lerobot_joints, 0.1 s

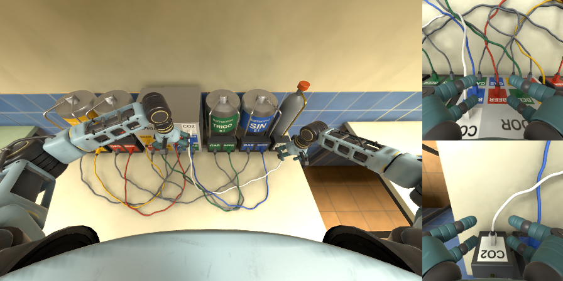R joints 52 66 -80 90 72 -63 -65, 452 -381 82, 4 0 -100, -3 100 0, 44, tips 19 -30 114, 19 30 114, -19 30 114, -19 -30 114. L joints 59 45 -70 114 67 -95 -25, 428 151 220, 5 0 -100, -2 100 0, 45, tips 19 30 114, 19 -31 115, -19 -31 115, -19 30 115. Torso joints 869. Base. Head 0 56. Camera 125 -1 716, 56 0 -83, 0 -100 0
{"right_j1.pos": 52.0, "right_j2.pos": 65.8, "right_j3.pos": -79.8, "right_j4.pos": 89.8, "right_j5.pos": 72.5, "right_j6.pos": -63.3, "right_j7.pos": -65.3, "right_grip.pos": 40, "right_thumb_x.pos": 18.6, "right_thumb_y.pos": -30.2, "right_thumb_z.pos": 114.2, "right_index_x.pos": 18.6, "right_index_y.pos": 30.3, "right_index_z.pos": 114.2, "right_middle_x.pos": -18.6, "right_middle_y.pos": 29.9, "right_middle_z.pos": 113.9, "right_ring_x.pos": -18.6, "right_ring_y.pos": -30.4, "right_ring_z.pos": 114.3, "left_j1.pos": 59.3, "left_j2.pos": 45.4, "left_j3.pos": -69.6, "left_j4.pos": 114.3, "left_j5.pos": 67.1, "left_j6.pos": -95.2, "left_j7.pos": -25.4, "left_grip.pos": 40, "left_thumb_x.pos": 18.6, "left_thumb_y.pos": 30.3, "left_thumb_z.pos": 114.2, "left_index_x.pos": 18.6, "left_index_y.pos": -30.7, "left_index_z.pos": 114.5, "left_middle_x.pos": -18.6, "left_middle_y.pos": -30.6, "left_middle_z.pos": 114.6, "left_ring_x.pos": -18.6, "left_ring_y.pos": 30.5, "left_ring_z.pos": 114.7, "t1.pos": 868.6, "forward.pos": 0.0, "left.pos": 0.0, "turn_left.pos": 0.0, "pan.pos": 0.0, "tilt.pos": 56.0}

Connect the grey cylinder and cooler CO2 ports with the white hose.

{"right_j1.pos": 50.9, "right_j2.pos": 75.2, "right_j3.pos": -79.3, "right_j4.pos": 102.7, "right_j5.pos": 72.4, "right_j6.pos": -64.0, "right_j7.pos": -61.3, "right_grip.pos": 40, "right_thumb_x.pos": 18.6, "right_thumb_y.pos": -30.8, "right_thumb_z.pos": 114.2, "right_index_x.pos": 18.6, "right_index_y.pos": 31.1, "right_index_z.pos": 114.4, "right_middle_x.pos": -18.6, "right_middle_y.pos": 31.0, "right_middle_z.pos": 114.0, "right_ring_x.pos": -18.6, "right_ring_y.pos": -30.7, "right_ring_z.pos": 114.4, "left_j1.pos": 54.3, "left_j2.pos": 61.3, "left_j3.pos": -67.7, "left_j4.pos": 126.9, "left_j5.pos": 68.9, "left_j6.pos": -91.3, "left_j7.pos": -27.2, "left_grip.pos": 40, "left_thumb_x.pos": 18.6, "left_thumb_y.pos": 30.7, "left_thumb_z.pos": 114.3, "left_index_x.pos": 18.6, "left_index_y.pos": -31.1, "left_index_z.pos": 114.6, "left_middle_x.pos": -18.6, "left_middle_y.pos": -30.9, "left_middle_z.pos": 114.4, "left_ring_x.pos": -18.6, "left_ring_y.pos": 30.9, "left_ring_z.pos": 114.6, "t1.pos": 868.6, "forward.pos": 0.2, "left.pos": 0.0, "turn_left.pos": 0.0, "pan.pos": 0.0, "tilt.pos": 56.0}
